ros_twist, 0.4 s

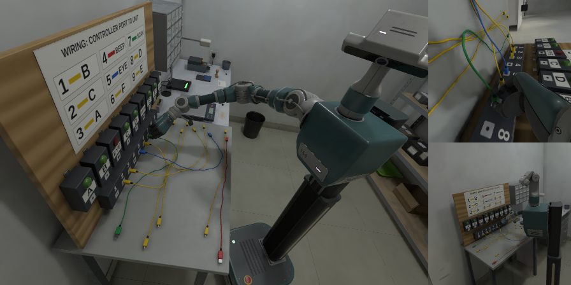R 570 -507 864, 67 -28 -69, 38 92 0, 3, tips 17 35 124, 18 60 126, 7 45 62, -10 43 56, -22 42 51. Base. Camera 610 337 1562, -32 -69 -65, -94 30 15

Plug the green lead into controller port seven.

twist: {linear: {x: 0.006, y: -0.003, z: 0.001}, angular: {x: 0.00, y: 0.00, z: 0.00}}
gripper: {position: 0.000}
thumb: {thumb_x: 0.005, thumb_y: 0.019, thumb_z: -0.011}
index: {index_x: 0.005, index_y: -0.019, index_z: -0.014}
middle: {middle_x: 0.000, middle_y: 0.000, middle_z: 0.000}
ring: {ring_x: 0.000, ring_y: 0.000, ring_z: 0.000}
little: {little_x: 0.000, little_y: 0.000, little_z: 0.000}
cmd_vel: {linear: {x: 0.000, y: 0.000}, angular: {z: 0.000}}
